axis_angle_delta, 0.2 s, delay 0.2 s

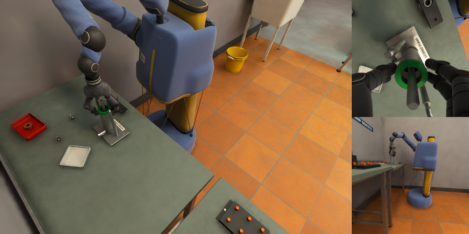R 533 211 959, -1 1 -100, -91 41 1, 56, tips 0 -39 177, 15 39 178, -15 40 178. Base. Camera 689 932 1697, -42 -50 -76, -79 61 4

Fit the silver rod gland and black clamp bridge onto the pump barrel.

position: 0.0 -0.1 3.7; gripper: 6.6; thumb: 0.0 -0.6 0.0; index: 0.0 0.5 0.0; middle: 0.0 0.3 0.0
